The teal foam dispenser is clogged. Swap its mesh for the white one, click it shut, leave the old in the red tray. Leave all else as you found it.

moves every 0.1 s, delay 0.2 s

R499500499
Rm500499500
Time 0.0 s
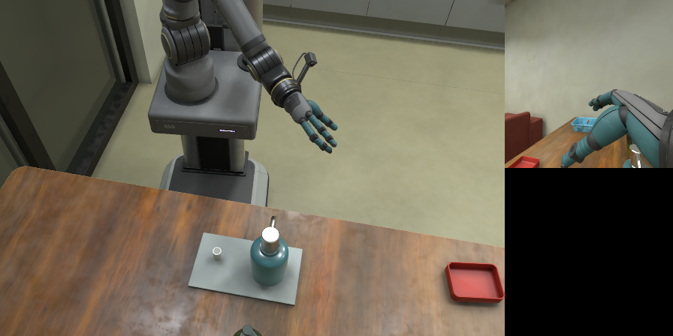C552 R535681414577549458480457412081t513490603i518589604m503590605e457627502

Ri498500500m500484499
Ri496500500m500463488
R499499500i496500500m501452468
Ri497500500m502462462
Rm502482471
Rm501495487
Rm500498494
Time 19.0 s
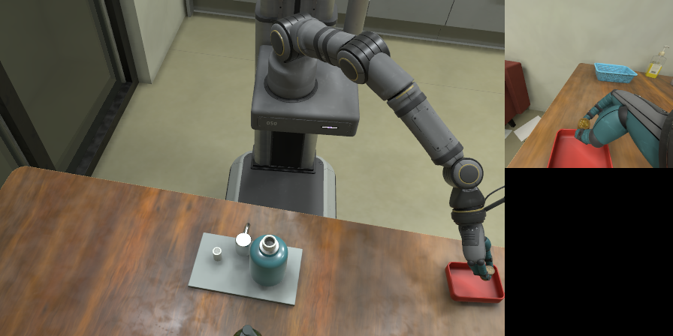C552 R618736367555580475459500409008t512523604i513550605m506538552e553668456

R499500500500499500500
hold
hold
hold
R498507501
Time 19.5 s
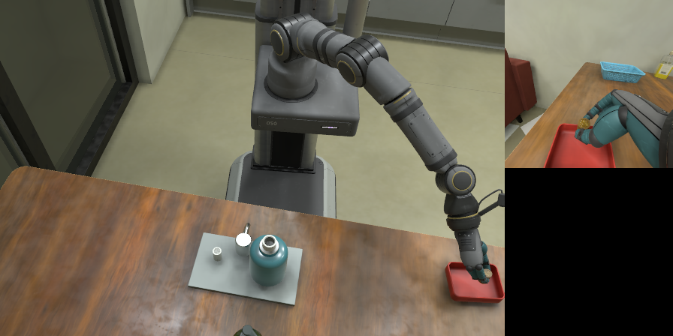C552 R618738367556580477462500407008t512523604i513550605m506538552e553668455

R498514503
R497523505
R497527506t502514496e511508504
R497525506
R497521505t502511497i502490497
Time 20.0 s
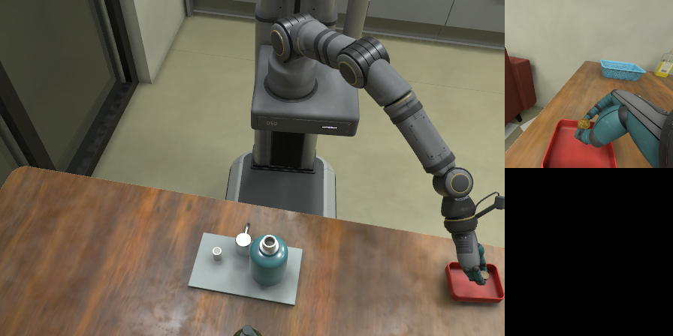C552 R618743368556580477462500407008t512523604i513550605m506538552e554670456

R497513504t500504499i500497499
R498508502t500499500i500501500
Rt500498500i500501500
Rt500498500i500501500
Rt500498500i500502500
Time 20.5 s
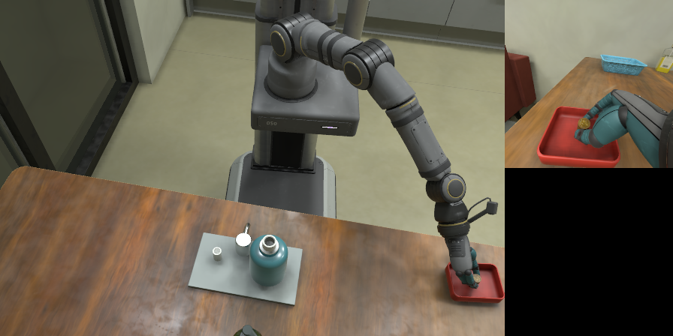C552 R617749369556580477462500407010t513522604i513552605m506538552e557671457

Rt500495500i500507500m500500501
Rt500496500m500500502
Rt500499500m500499506
Rm500500505
Ri500501500m500500505
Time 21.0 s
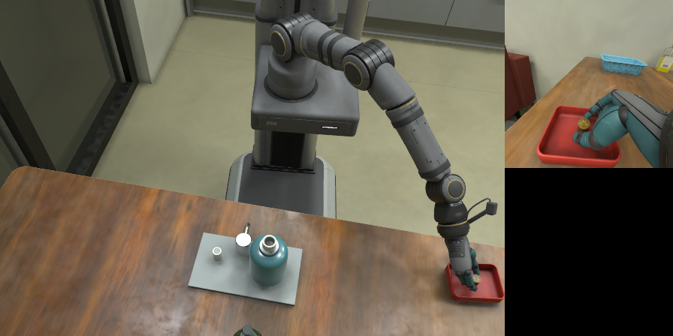C552 R617749369556580477462500407018t513518604i513558605m506538554e557672457

Rm500500505
R499499500
hold
hold
R498490501t500497500i500504500
R497478501
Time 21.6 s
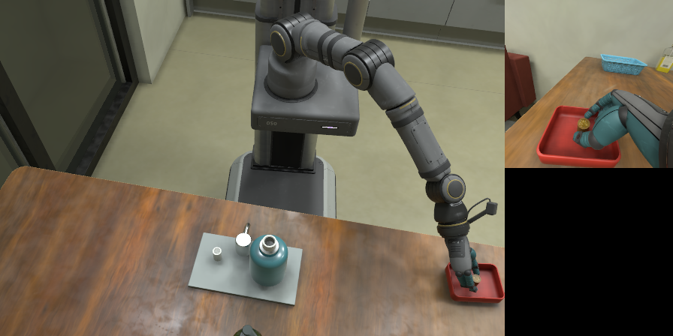C552 R617749369556580477462500407017t513519604i513559605m506537562e557672456

R495460502t500497500
R493445502
R491433503500501500500
R487427504500502500500
R479428506501505500500
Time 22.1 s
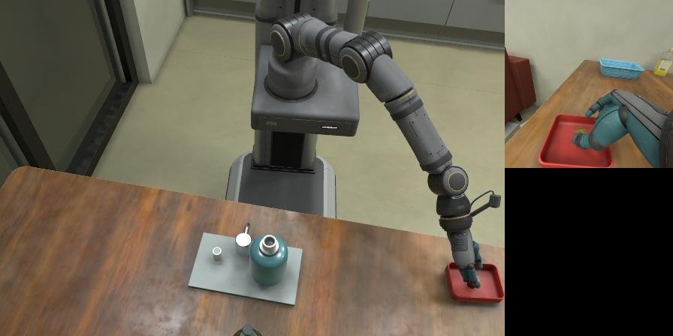C552 R616738369556580477462500408022t513516604i513563605m506537562e552663458

R468433508501507500500
R453446511501510501500
R440461512501512501500
R431478513501513501500e476463531
R425490513501514500500
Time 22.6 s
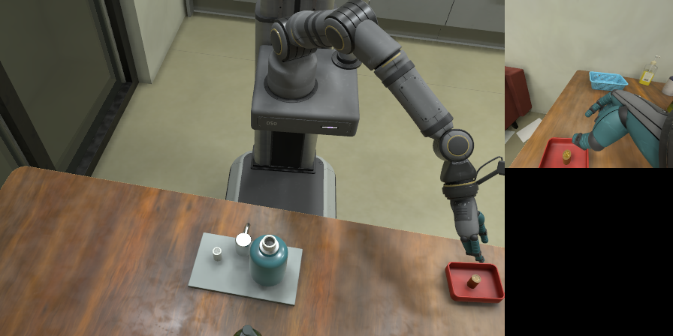C552 R606713372554580473455500411022t513516604i513563605m506537562e541647465

R422497514501515500500
R421501514501515500500
R421502514501516501500
R420503513501516501500
R421503514501516501500
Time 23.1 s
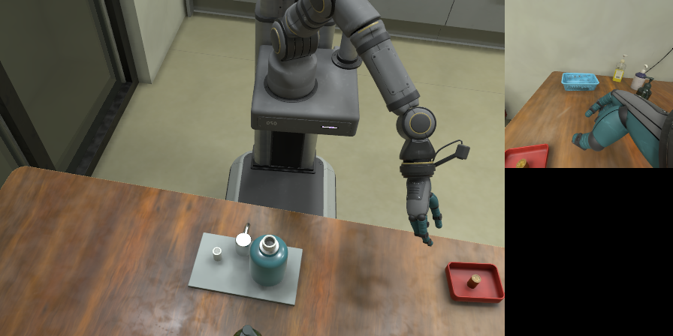C552 R579709377548580464440500420022t513516604i513563605m506537562e534636476

R421503514501517501500
R422502514501517501500
R422502513501517501500
R423502513501517500500
R423502513501517500500
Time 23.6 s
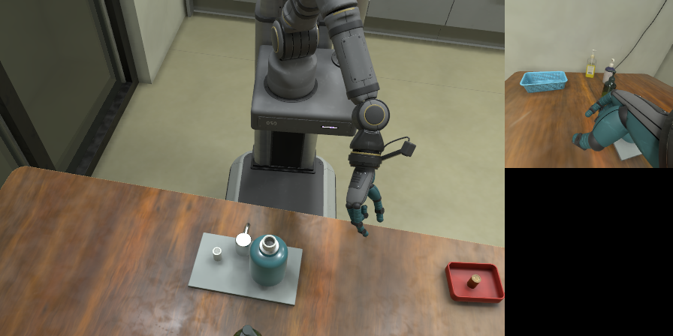C552 R549710382539581456425500434022t513516604i513563605m506537562e528631484

R422502513501517500500
R423502513501517501500
R423502513501517501500
R423503514501517501500
R423502514501517501500
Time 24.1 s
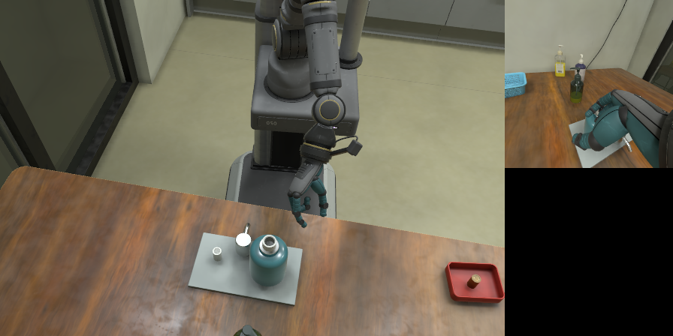C552 R520711386528581449412501452022t513516604i513563605m506537562e523629489

R423503514501516501500
R424508513501516500500
R427516512501516500500
R437530510501515500500
R449543508501514501500
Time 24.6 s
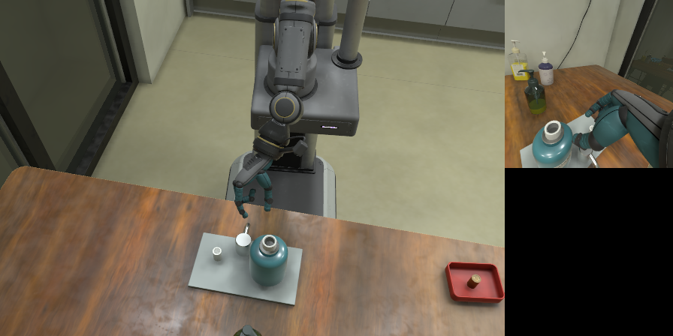C552 R491713391517582445404501472022t513516604i513563605m506537562e520630488

R466550506500514501500
R479550504500514501500
R491542502500513501500
R497532501500511501500
R500520500500508500500
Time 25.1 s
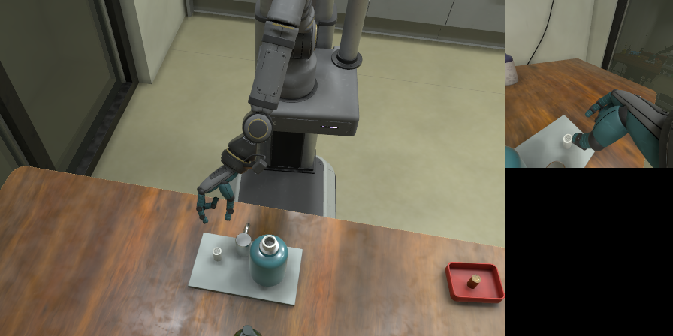C552 R475728394506583444401500490022t513516604i513563605m506537562e517636475

R500510500500505500500
R500504500
hold
hold
hold
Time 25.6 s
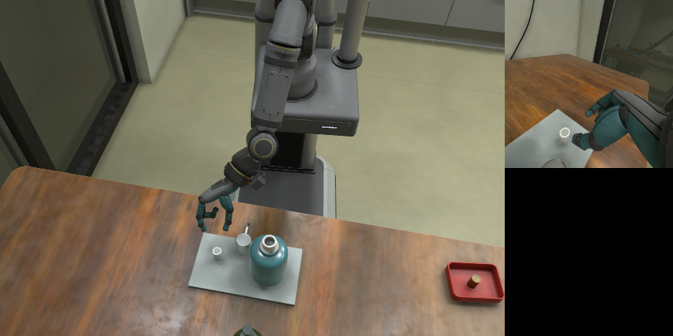C552 R474735394501583444400500499022t513516604i513563605m506537562e517638471

hold
hold
hold
R500500499
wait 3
R500509495t500501500
R500517489i500499500
R500527482
R500530479
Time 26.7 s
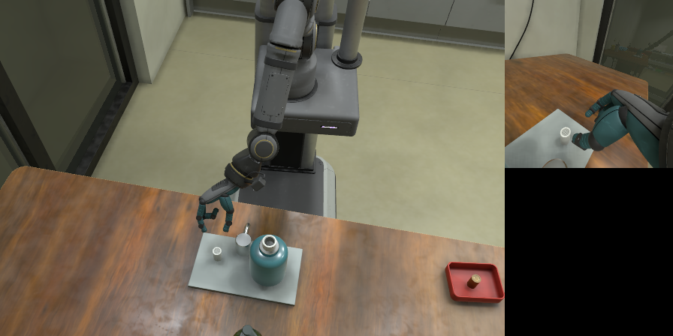C552 R475736394501583444400500499022t513516604i513563605m506537562e517638471

R500528481
R500523485t500502500i500497500
R500515490t500505500i500495500
R500509494
Rt500504500i500495500
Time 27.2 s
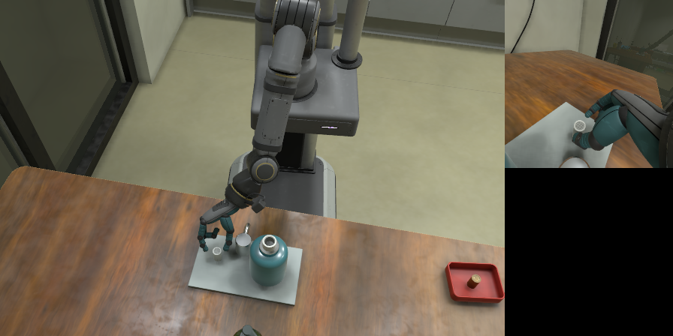C552 R475746387501583444400500499018t513518604i513560605m506537562e517647461

Rt500504500i500495500
Rt500504500i500495500
R499500499t500504500i500495500
Rt500504500i500495500
Rt500501499i500497499
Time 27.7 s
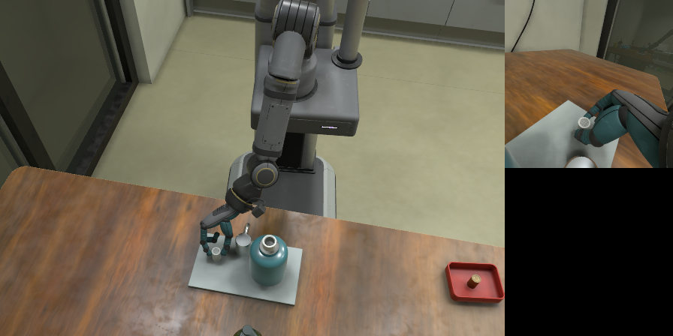C552 R475747386501583444400500499010t513523604i513554606m506537562e517648460

Rt500507498i501493497m500499499
Rt501512496i502488495m500500497
R500498500t501514496i502488496
R500490500m500500497
R500479500m500500497
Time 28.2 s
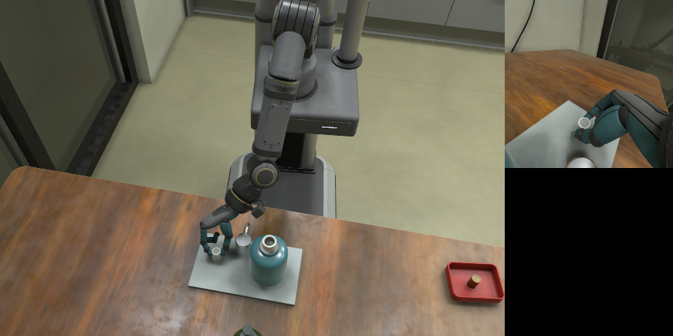C552 R475747386501583444400500499007t513524604i513551605m506537560e517648460

R500461500
R500445500i502488496m500500497
R501432500
R504426499
R516428496m500500498
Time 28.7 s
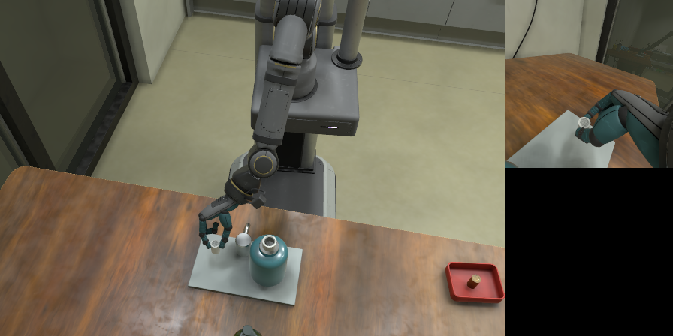C552 R475733386500583444400500499007t513525604i513552605m506537556e517641467

R529435492
R547453487
R558472484m500501498
R560489483
R556498485
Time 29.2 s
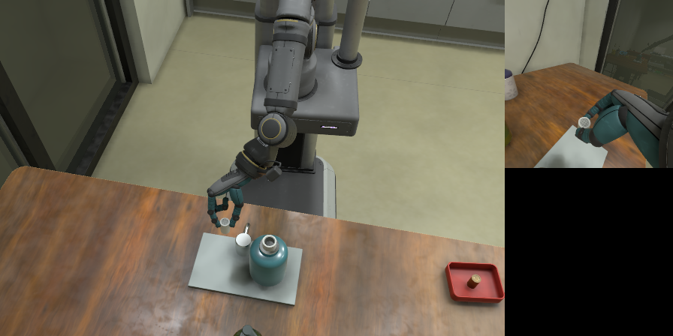C552 R486711383500583444400500499007t513525604i514552605m506537554e519634478

R544502488
R532503491
R520502495
R510501497
hold
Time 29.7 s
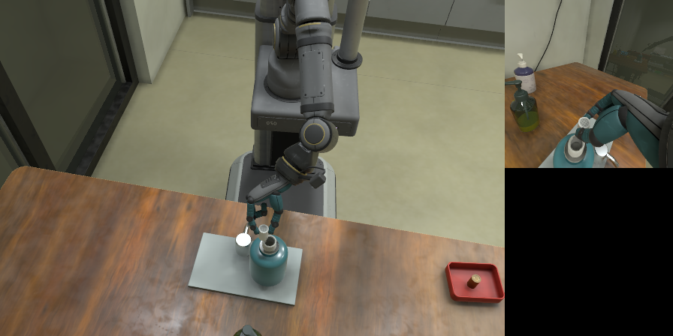C552 R502711378501583444400500499008t513525604i514552605m506538553e523636475

hold
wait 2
R500503500
R501506500
R501509500
R501510500
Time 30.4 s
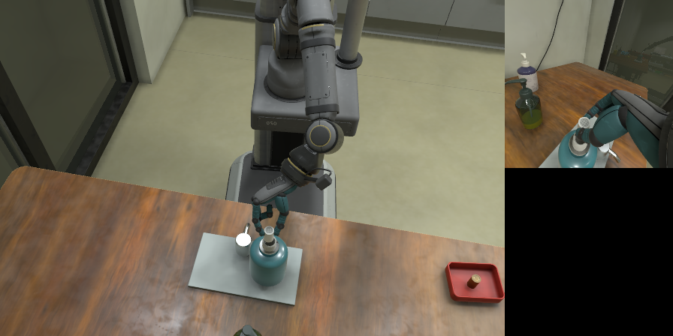C552 R503712378501583444400500499008t513525604i514552605m506538553e524636475

R500512500
R500513500
R499513500
R499512500t502509497i501491497
R499509500t500503499i500497499
